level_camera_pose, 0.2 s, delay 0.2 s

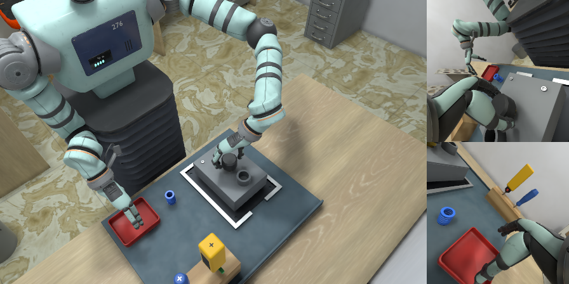R -268 774 374, 0 100 0, 66 0 -75, 81, tips 13 -10 103, 18 89 104, 3 90 105. L 6 744 510, 0 100 0, 93 0 36, 50, tips 13 -8 105, 17 -71 106, 4 -71 106. Base. Camera 877, -4 79 61, 100 5 0
R433693343500600500566500425081t500500500i500500500m500500500 L501686378500600500593500536050t500500500i500500500m500500500 B500500500

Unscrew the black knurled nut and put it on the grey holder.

R433693343500600501566501425081 L501686377500600500587500450048t500498500m500503500
